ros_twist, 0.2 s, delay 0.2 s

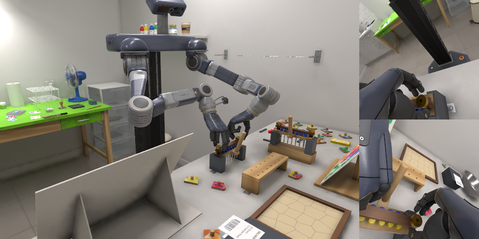R 470 -76 112, 0 0 -100, 95 -30 0, 34, tips 15 22 124, 23 71 125, 7 71 126, -10 40 66, -22 39 59. L 470 71 112, 0 0 -100, 93 37 0, 33, tips 15 -23 124, 24 -71 125, 6 -70 125, -10 -40 64, -22 -39 59. Base. Camera 1007 -827 509, -69 66 -29, 70 72 -1

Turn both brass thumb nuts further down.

right_twist: {linear: {x: 0.000, y: 0.000, z: 0.000}, angular: {x: 0.00, y: 0.01, z: 2.01}}
right_gripper: {position: 0.034}
right_thumb: {thumb_x: 0.000, thumb_y: 0.000, thumb_z: 0.000}
right_index: {index_x: 0.000, index_y: 0.000, index_z: 0.000}
right_middle: {middle_x: 0.000, middle_y: 0.000, middle_z: 0.000}
right_ring: {ring_x: 0.000, ring_y: 0.000, ring_z: 0.000}
right_little: {little_x: 0.000, little_y: 0.000, little_z: 0.000}
left_twist: {linear: {x: 0.002, y: 0.000, z: -0.001}, angular: {x: 0.01, y: 0.01, z: 2.03}}
left_gripper: {position: 0.032}
left_thumb: {thumb_x: 0.000, thumb_y: 0.000, thumb_z: 0.000}
left_index: {index_x: 0.000, index_y: 0.000, index_z: 0.000}
left_middle: {middle_x: 0.000, middle_y: 0.000, middle_z: 0.000}
left_ring: {ring_x: 0.000, ring_y: 0.000, ring_z: 0.000}
left_little: {little_x: 0.000, little_y: 0.000, little_z: 0.000}
cmd_vel: {linear: {x: 0.000, y: 0.000}, angular: {z: 0.00}}
